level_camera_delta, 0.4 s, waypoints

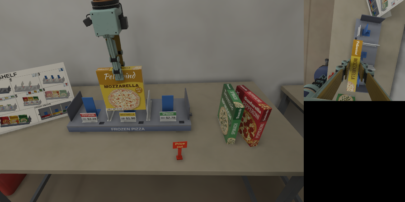R -149 308 664, 2 100 3, 5 -3 100, 32. Base. Camera 625, -3 57 82, 100 6 0

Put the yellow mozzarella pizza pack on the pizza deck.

R497510534502500502499 B500500500
